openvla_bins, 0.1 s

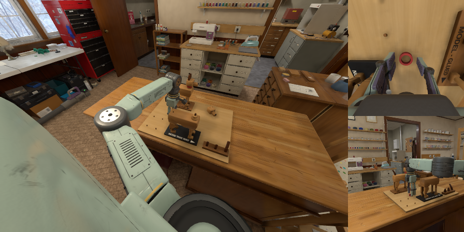R -5 -13 776, 0 71 71, 39 -65 65, 54. Base. Head 34 45. Camera 581, 0 -71 -71

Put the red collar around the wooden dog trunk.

128 130 130 128 128 128 29 128 128 128 128 128
